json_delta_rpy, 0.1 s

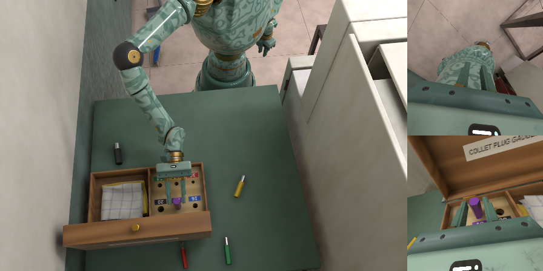R 389 -722 944, 68 -64 -34, -69 -73 0, 36. L 39 256 566, -1 0 -100, 99 -16 -1, 24. Base. Camera 751 -957 2086, -35 36 -87, 74 67 -2

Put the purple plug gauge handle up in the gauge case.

{"right": {"position": {"x": -0.3, "y": 0.6, "z": 1.3}}}
